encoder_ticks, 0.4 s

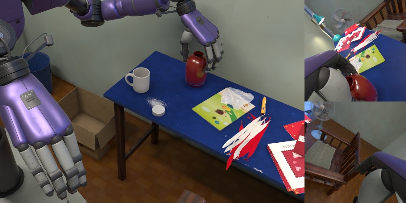R joints 101 14 -84 112 61 -99 94, 662 46 364, 0 0 -100, 100 0 0, 168, tips 26 -18 216, 37 182 218, 7 183 219, -22 184 213, -49 181 180. L joints -26 37 61 112 62 -81 -16, 393 903 120, 0 0 -100, -98 -17 0, 92, tips 26 -23 218, 37 -141 219, 7 -142 219, -21 -135 213, -48 -138 191. Torso joints 412. Camera 1275 -189 1132, -54 50 -67, 66 75 3
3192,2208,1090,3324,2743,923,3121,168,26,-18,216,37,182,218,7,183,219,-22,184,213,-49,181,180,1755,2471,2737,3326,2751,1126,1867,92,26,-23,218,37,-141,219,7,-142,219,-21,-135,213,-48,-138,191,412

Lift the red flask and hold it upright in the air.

3192,2208,1090,3325,2743,923,3122,168,26,-18,216,37,182,218,7,183,219,-22,184,213,-49,181,180,1755,2483,2749,3333,2759,1110,1878,78,28,-60,212,36,-119,217,7,-129,217,-21,-134,213,-48,-138,191,412
